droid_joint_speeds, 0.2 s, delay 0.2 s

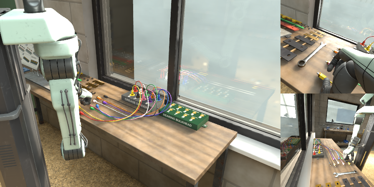R joints -90 1 127 -15 -89 49, 103 493 18, -23 25 -94, 73 68 0, 11, tips 22 35 129, 23 78 130, 8 53 90, -14 49 79. Torso joints 536. Base. Camera 182 -883 742, 19 88 -44, 98 -21 0

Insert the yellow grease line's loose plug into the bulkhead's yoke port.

[-0.01, -0.03, -0.07, -0.01, 0.09, 0.04, 0.90, 0.000, 0.000, 0.000, 0.000, 0.000, 0.000, 0.000, 0.000, 0.000, 0.000, 0.000, 0.000, 0.000, 0.000, 0.000, 0.00]
